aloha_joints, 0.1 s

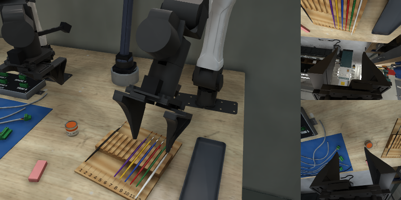R joints 38 10 92 78 90 38, 268 -106 132, 0 0 -100, 1 100 0, 75. L joints 12 -7 115 34 90 0, 406 225 125, 60 -13 -79, 21 98 0, 71. Camera 772 332 481, -79 -24 -56, -30 95 1
[0.211, -0.118, 2.015, 0.588, 1.568, 0.002, 0.94, 0.655, 0.167, 1.601, 1.368, 1.571, 0.667, 1.00]

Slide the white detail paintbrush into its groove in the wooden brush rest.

[0.212, -0.081, 2.040, 0.545, 1.569, 0.002, 0.47, 0.655, 0.167, 1.601, 1.368, 1.571, 0.667, 1.00]
